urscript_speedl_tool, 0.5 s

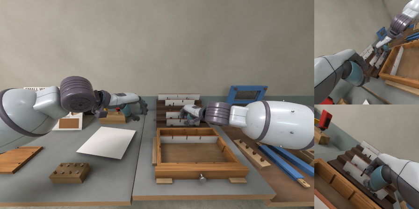R 173 381 533, -8 93 36, -20 -37 91, 20, tips 22 53 151, 30 96 155, 6 90 155. L -90 275 422, 25 93 28, -62 37 -69, 20, tips 22 -53 152, 30 -96 155, 6 -90 155. Camera 450, 0 45 90, 100 0 0

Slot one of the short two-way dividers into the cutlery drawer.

speedl(in_tool([0.000, -0.009, 0.020, 0.00, 0.00, 0.00]), a=5) # right
rq_move(213) # right
set_thumb([0.000, 0.000, 0.000]) # right
set_index([0.000, 0.000, 0.000]) # right
set_middle([0.000, 0.000, 0.000]) # right
speedl(in_tool([0.000, 0.000, 0.000, 0.00, 0.00, 0.00]), a=5) # left
rq_move(214) # left
set_thumb([0.000, 0.000, 0.000]) # left
set_index([0.000, 0.000, 0.000]) # left
set_middle([0.000, 0.000, 0.000]) # left
